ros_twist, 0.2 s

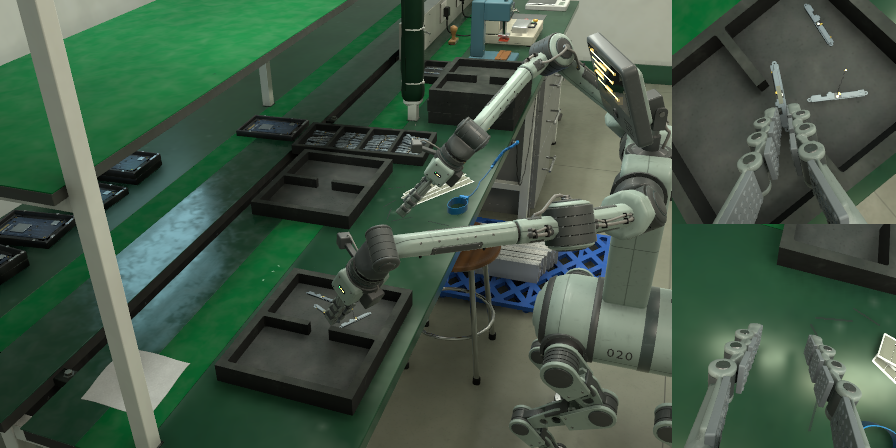R 581 212 81, 61 1 -79, 2 -100 0, 46. L 577 667 82, 48 -26 -84, -47 -88 0, 8. Camera 106 1692 927, 36 -79 -50, -92 -38 -6

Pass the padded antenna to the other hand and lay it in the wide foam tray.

right_twist: {linear: {x: 0.002, y: 0.001, z: -0.003}, angular: {x: 0.00, y: -0.03, z: -0.05}}
right_gripper: {position: 0.046}
left_twist: {linear: {x: 0.001, y: 0.147, z: -0.008}, angular: {x: -0.03, y: 0.00, z: 0.61}}
left_gripper: {position: 0.006}
